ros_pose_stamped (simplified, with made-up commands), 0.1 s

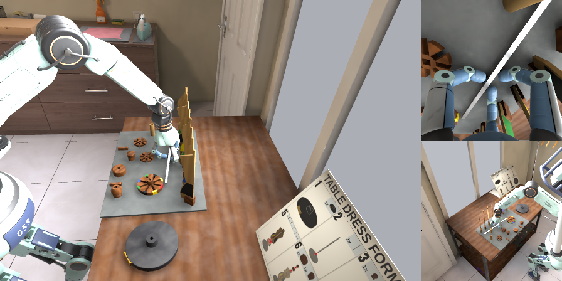R 472 293 9, 11 1 -99, 99 0 11, 25, tips 0 -20 132, 18 11 133, -18 11 133. Base. Camera 554 -508 717, 8 79 -61, 100 -4 7
pose: {position: {x: 0.4717, y: 0.2929, z: 0.0089}, orientation: {x: 0.706, y: 0.706, z: 0.042, w: 0.037}}
gripper: {position: 0.0253}
thumb: {thumb_x: 0.0000, thumb_y: -0.0199, thumb_z: 0.1320}
index: {index_x: 0.0182, index_y: 0.0108, index_z: 0.1330}
middle: {middle_x: -0.0181, middle_y: 0.0106, middle_z: 0.1325}
base: {forward: 0.0000, left: 0.0000, turn_left: 0.000}

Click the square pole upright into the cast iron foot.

pose: {position: {x: 0.4730, y: 0.2920, z: 0.0069}, orientation: {x: 0.706, y: 0.706, z: 0.043, w: 0.038}}
gripper: {position: 0.0158}
thumb: {thumb_x: 0.0000, thumb_y: -0.0159, thumb_z: 0.1329}
index: {index_x: 0.0132, index_y: 0.0078, index_z: 0.1330}
middle: {middle_x: -0.0141, middle_y: 0.0076, middle_z: 0.1325}
